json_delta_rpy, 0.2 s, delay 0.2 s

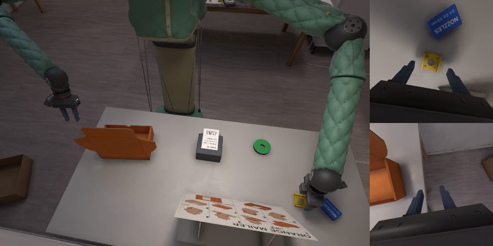R 580 -373 145, 34 3 -94, 11 -99 0, 40. L 773 717 61, 1 13 -99, 100 -6 0, 80. Base. Camera 1080 283 959, -56 -11 -82, -16 99 -3

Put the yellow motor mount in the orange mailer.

{"left": {"position": {"x": 0.8, "y": 0.3, "z": -17.0}}}
